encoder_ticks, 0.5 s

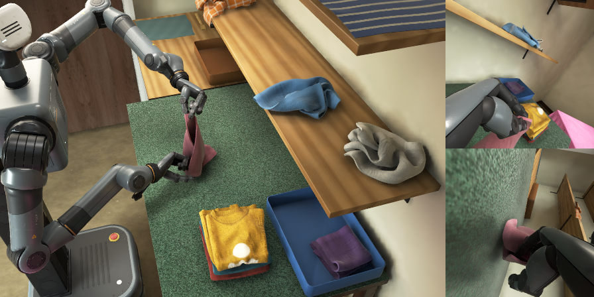R joints -20 25 -31 132 -5 -31 -53, 493 -127 62, 87 -20 -45, 27 96 8, 15, tips 17 24 123, 25 68 125, 6 43 75, -13 40 67. L joints 88 65 -83 117 131 -11 39, 517 -82 269, -38 -82 -42, -91 42 0, 0, tips 14 -37 124, 24 -51 125, 6 -45 64, -14 -43 56. Torso joints 574. Base. Camera 345 -1092 1070, 19 71 -68, 96 -28 -2
1824,2332,1695,3550,1990,1694,1446,15,17,24,123,25,68,125,6,43,75,-13,40,67,3049,2792,1101,3384,3535,1924,2496,0,14,-37,124,24,-51,125,6,-45,64,-14,-43,56,574,0,0,2048

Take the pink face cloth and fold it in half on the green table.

1823,2329,1692,3552,1986,1692,1446,15,17,24,123,25,68,125,6,43,75,-13,40,67,3049,2792,1101,3384,3535,1924,2496,0,18,-53,119,23,-36,119,6,-45,64,-13,-42,56,574,0,0,2048
